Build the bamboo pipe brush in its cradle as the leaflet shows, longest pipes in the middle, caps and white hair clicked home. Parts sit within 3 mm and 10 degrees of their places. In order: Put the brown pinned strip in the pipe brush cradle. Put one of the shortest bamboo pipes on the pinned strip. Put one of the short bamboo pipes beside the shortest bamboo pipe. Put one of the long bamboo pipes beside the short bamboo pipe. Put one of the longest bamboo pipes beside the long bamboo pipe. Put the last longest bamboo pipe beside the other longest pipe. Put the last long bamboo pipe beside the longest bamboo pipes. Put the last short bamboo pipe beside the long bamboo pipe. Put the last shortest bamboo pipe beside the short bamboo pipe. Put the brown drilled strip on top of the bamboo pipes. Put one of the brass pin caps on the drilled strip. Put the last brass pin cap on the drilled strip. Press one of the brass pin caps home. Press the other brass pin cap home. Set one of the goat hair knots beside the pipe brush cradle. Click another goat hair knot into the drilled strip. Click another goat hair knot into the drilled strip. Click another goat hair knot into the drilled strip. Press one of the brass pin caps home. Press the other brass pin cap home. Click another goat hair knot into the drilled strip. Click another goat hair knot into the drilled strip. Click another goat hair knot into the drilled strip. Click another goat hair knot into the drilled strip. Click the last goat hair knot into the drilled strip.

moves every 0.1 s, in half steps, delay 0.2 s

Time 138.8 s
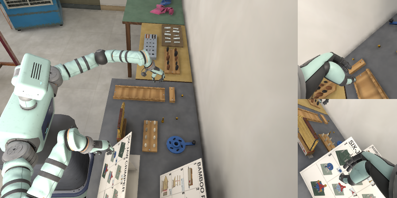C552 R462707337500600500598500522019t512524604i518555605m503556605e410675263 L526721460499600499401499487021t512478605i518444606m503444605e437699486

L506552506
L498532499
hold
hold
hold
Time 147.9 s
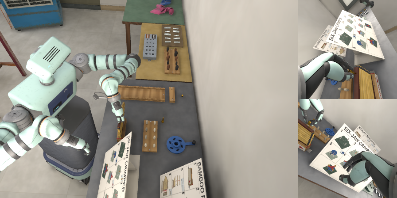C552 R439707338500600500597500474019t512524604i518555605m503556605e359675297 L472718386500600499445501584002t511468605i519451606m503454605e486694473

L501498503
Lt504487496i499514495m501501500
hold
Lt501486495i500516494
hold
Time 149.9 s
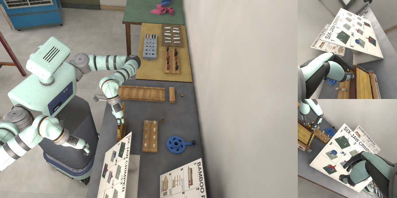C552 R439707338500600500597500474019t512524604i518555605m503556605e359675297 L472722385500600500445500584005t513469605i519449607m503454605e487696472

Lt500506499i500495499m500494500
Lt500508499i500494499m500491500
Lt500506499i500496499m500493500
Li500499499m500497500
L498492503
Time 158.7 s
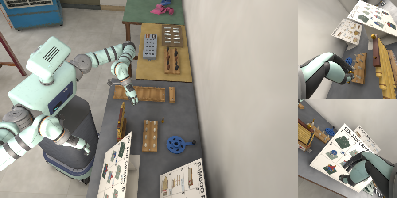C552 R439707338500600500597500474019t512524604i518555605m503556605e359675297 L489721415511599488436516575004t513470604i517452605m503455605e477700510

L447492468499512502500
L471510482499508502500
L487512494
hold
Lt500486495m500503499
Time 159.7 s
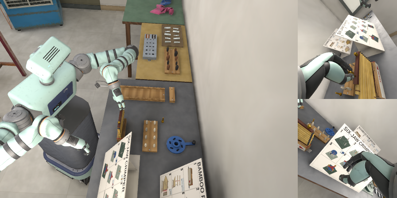C552 R439707338500600500597500474019t512524604i518555605m503556605e359675297 L473719405508599487446515583004t512470604i517452605m503454605e483698498

hold
hold
hold
L498500499
L497502498499500497500
L497504498
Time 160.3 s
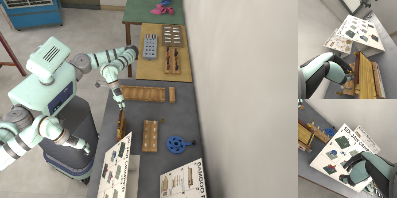C552 R439707338500600500597500474019t512524604i518555605m503556605e359675297 L473719405508599487446515583004t511470604i517452605m503454605e482698498

L497506501500500500500
L499508502t503486495m501505498
L499508502
hold
hold
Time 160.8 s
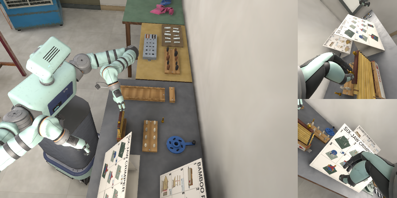C552 R439707338500600500597500474019t512524604i518555605m503556605e359675297 L473721405509599487446516583004t512470604i517452605m503454605e483699498

hold
Rt500499500i500501500 Lt501493498i500505498m500502499
Lt499500500i500501500m499500500
Lt500501500i500499500m500499500
Lt500501500i500498500m500498500
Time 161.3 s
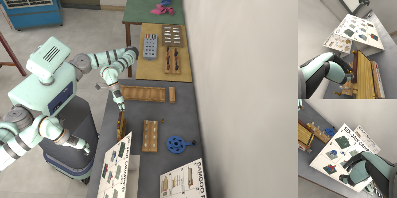C552 R439707338500600500597500474019t512524604i518555605m503556605e359675297 L473722405509599487446516583005t513470604i517452605m503454605e483700498

Lt500502500i500498500m500497500
Lt500502500i500497500m500497500
Lt500506500i500494500m501490500
Lt500504500i500495500m501492500
hold
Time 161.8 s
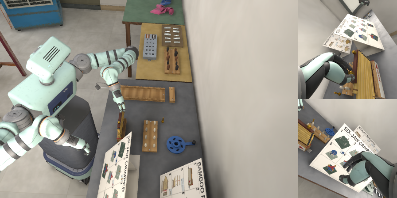C552 R439707338500600500597500474020t512523604i518556605m503556605e359675297 L473722405509599487446516583011t512473604i517449605m503451605e483700498

Lm500499500
R505504503500496500500 L497486501t501500500
R516514505500488500500 L498464503497502501500
R528528508500480500500 L500458504493510500500
R540540511500472500500 L500468504486520501500
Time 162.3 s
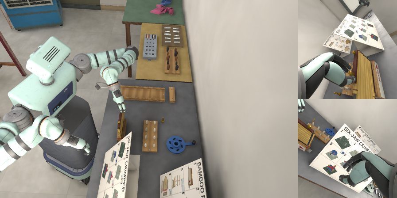C552 R439707338500600500597500475020t512523604i518556605m503556605e359675297 L473721405509599487446516583021t512477604i518444605m504444605e483699497

R548544510501468498500 L501478505481526500500
R548546510501468498500 L503480507479528499500
R540540511501474498500 L501482505481524500500
R528528508499480497500 L500486504486516501500
R514514504498488499500 L499492502493510500500
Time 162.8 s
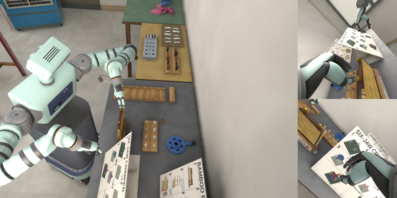C552 R449717340500600500600500497020t512523604i518556605m503556605e368682296 L473713405506597475460525588021t513477604i517444605m504444605e480702506

R503504502
L497498501
hold
hold
Lt503499500i500496501m500499500
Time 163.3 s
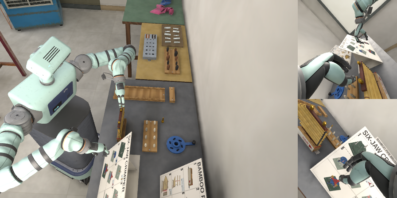C552 R455723341500600500599500510020t512523604i518556605m503556605e372685295 L473711405502594466470533589021t513477604i517444605m504444605e478706509

Lt523488498i501481501m500490503
Lt539472487i503456492m500462502
Lt539457474i504450483m500446494
Lt519450464i504456476m500441478
Lt497458467i502477483
Li501489490
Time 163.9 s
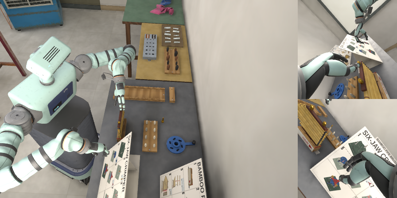C552 R455723341500600500599500510020t512523604i518556605m503556605e372685295 L473711406502594466470533589031t543462600i519415604m503421610e478706509

Lt493491493i499499500m500495496
Lt497504503i495517515m500517512
Lt495517510i492544524m500558517
Lt486529510i494568519m501584490
Lt476538503i497561507m502569465
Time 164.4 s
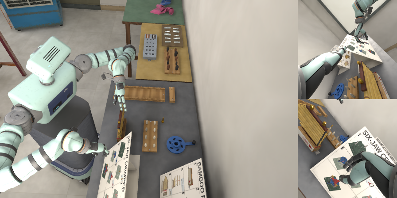C552 R455723341500600500599500510020t512523604i518556605m503556605e372685295 L473711405502594466470533589022t549415564i521385587m503376591e478706509

Lt476533497m502535459
Lt483522495
Li501506498
Lt496503497i501504499m500501497
L499504502t498502498
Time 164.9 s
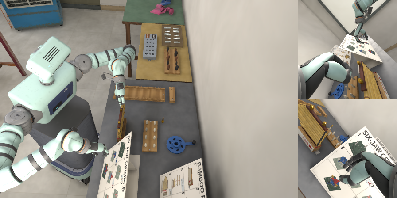C552 R455723341500600500599500510020t512523604i518556605m503556605e372685295 L473711406502594466470533589000t523458571i514457605m505463565e478706509

L499520502t498502499i500501500
L497530501
L497528501
L499524502
L497518501
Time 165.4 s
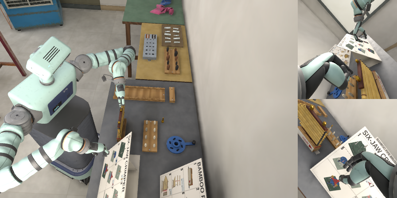C552 R455723341500600500599500510020t512523604i518556605m503556605e372685295 L473715405502594466470533589000t518463568i515460605m505464562e477708509

L497516501
L497518501
L499520502500500500500i499500500
L500520500
L501510498i500501500
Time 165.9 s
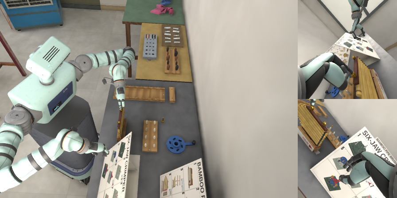C552 R454723341500600500599500510020t512523604i518556605m503556605e372685295 L473720406503594465470534589000t518463568i515459605m505464562e477712510

L502490497i500502499
L501480479
L495476450i500501500
L492482429
L493490423e531514407
